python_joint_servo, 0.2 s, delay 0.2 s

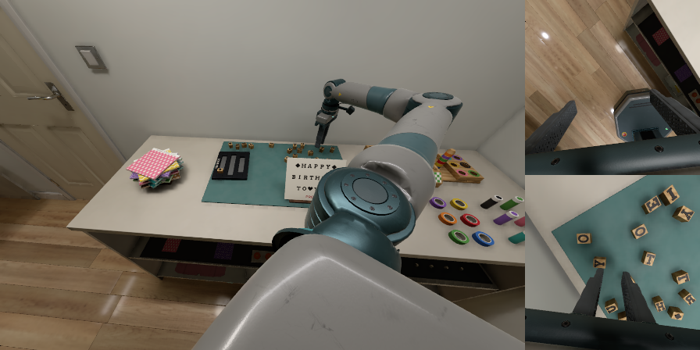R joints 91 105 -99 80 -89 82 -20, 281 -833 68, 0 1 -100, 9 100 1, 32. L joints 106 42 -90 104 -76 97 -117, 579 218 263, 0 0 -100, 0 -100 0, 128. Torso joints 664. Base. Head -55 46. Camera 100 -68 591, 40 -57 -72, -82 -57 0
right.servo_j([1.595, 1.833, -1.729, 1.394, -1.545, 1.439, -0.348])
right.gripper.move(0.032)
left.servo_j([1.847, 0.735, -1.572, 1.820, -1.326, 1.696, -2.040])
left.gripper.move(0.128)
torso.move(0.664)
base.move(0.000, 0.000, 0.000)
head.move(-0.961, 0.799)

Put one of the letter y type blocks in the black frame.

right.servo_j([1.596, 1.838, -1.755, 1.316, -1.541, 1.415, -0.492])
